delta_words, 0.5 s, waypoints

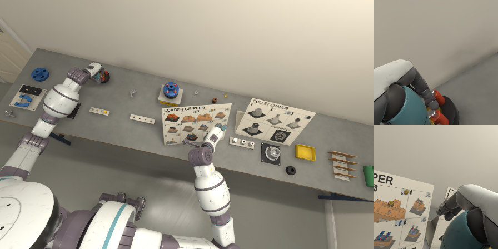R 253 923 291, 23 94 26, 63 -35 69, 119, tips 21 -14 152, 30 130 154, 6 130 155. L -480 1087 747, 1 99 16, -11 16 -98, 14, tips 21 -33 153, 23 -82 155, 9 -53 88. Base. Camera 1169, 10 93 35, 99 -11 0

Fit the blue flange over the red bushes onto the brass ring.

R right 0t500500500i500500500m500500500 L up 61 near 1 open 1t500500500i500500500m500499505 B500500500
